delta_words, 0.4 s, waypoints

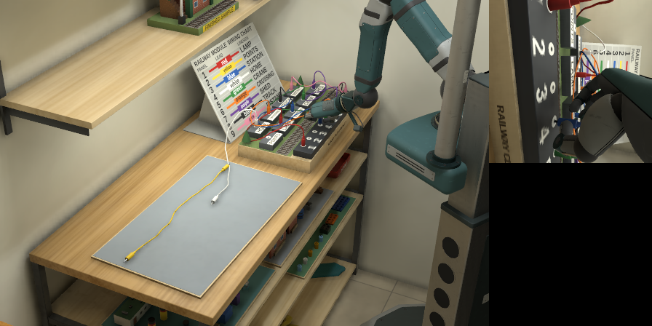R 250 1197 2234, -3 74 67, -100 -7 4, 8, tips 18 30 106, 18 63 108, 7 43 75. Base. Camera 2102, 0 52 85, 100 0 0

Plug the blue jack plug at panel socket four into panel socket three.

R right 2 down 4 away 13 cw 1 open 1t500499500i500500500m500500500
